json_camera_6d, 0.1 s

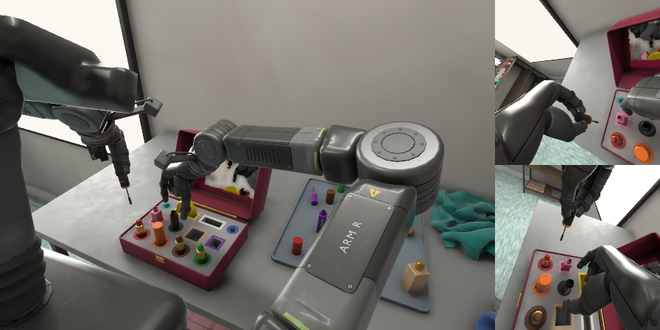R -167 93 691, -17 90 41, -67 -41 62, 42, tips 15 9 124, 15 87 125, 6 43 74, -10 40 66, -21 39 59. L -274 16 658, 1 85 52, 35 49 -80, 12, tips 15 -32 125, 24 -58 125, 7 -60 125, -10 -43 56, -22 -42 51. Base. Camera 559, 0 -85 -53
{"right": {"position": [-0.167, 0.093, 0.691], "rotation": [-0.721, 0.174, -0.671, -0.673, -0.407, 0.618], "gripper": 0.042, "thumb": [0.015, 0.009, 0.124], "index": [0.015, 0.087, 0.125], "middle": [0.006, 0.043, 0.074], "ring": [-0.010, 0.040, 0.066], "little": [-0.021, 0.039, 0.059]}, "left": {"position": [-0.274, 0.016, 0.658], "rotation": [0.936, -0.190, 0.296, 0.352, 0.489, -0.798], "gripper": 0.012, "thumb": [0.015, -0.032, 0.125], "index": [0.024, -0.058, 0.125], "middle": [0.007, -0.060, 0.125], "ring": [-0.010, -0.043, 0.056], "little": [-0.022, -0.042, 0.051]}, "base": [0.000, 0.000, 0.000]}

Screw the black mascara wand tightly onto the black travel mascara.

{"right": {"position": [-0.160, 0.094, 0.690], "rotation": [-0.763, 0.042, -0.645, -0.581, -0.482, 0.656], "gripper": 0.025, "thumb": [0.015, 0.022, 0.124], "index": [0.015, 0.075, 0.125], "middle": [0.006, 0.043, 0.074], "ring": [-0.010, 0.040, 0.066], "little": [-0.021, 0.038, 0.059]}, "left": {"position": [-0.237, 0.011, 0.650], "rotation": [0.906, -0.224, 0.360, 0.424, 0.465, -0.777], "gripper": 0.000, "thumb": [0.017, -0.043, 0.122], "index": [0.023, -0.053, 0.123], "middle": [0.006, -0.055, 0.123], "ring": [-0.011, -0.043, 0.056], "little": [-0.021, -0.041, 0.052]}, "base": [0.000, 0.000, 0.000]}
